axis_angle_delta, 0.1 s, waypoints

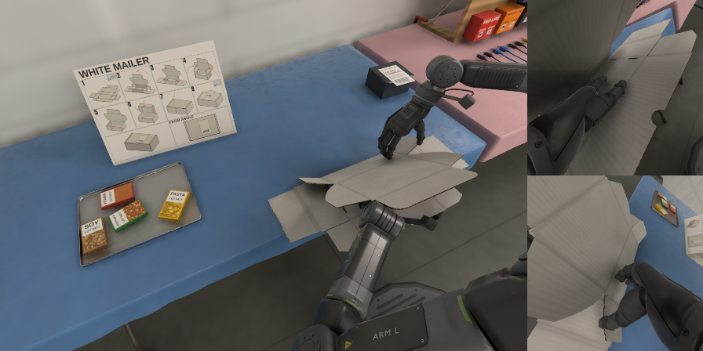R 455 -68 825, -14 -17 -98, 7 98 -18, 85, tips 15 -3 124, 18 96 125, 4 97 125, -12 97 122, -27 94 107. L 354 83 725, 8 -19 -98, -81 56 -17, 50, tips 69 -88 86, 34 -146 93, 6 -159 93, -24 -151 89, -50 -124 81. Base. Camera 68 515 1454, 59 -22 -77, -41 -91 -6

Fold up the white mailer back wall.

right position: 2.3 0.1 0.2; rotation: 0.86 0.21 0.47 6.2; gripper: 8.5; thumb: 0.0 0.0 0.0; index: 0.7 0.0 0.0; middle: 0.0 0.0 0.0; ring: 0.0 0.0 0.0; little: -0.1 0.3 -0.2
left position: 0.0 0.1 -0.4; rotation: 0.59 0.79 0.14 1.8; gripper: 4.8; thumb: -0.2 0.0 0.1; index: 0.0 0.0 0.0; middle: 0.0 0.5 0.8; ring: -0.3 0.0 -0.1; little: 0.1 0.1 0.1
base: 0.0 0.0 0.0
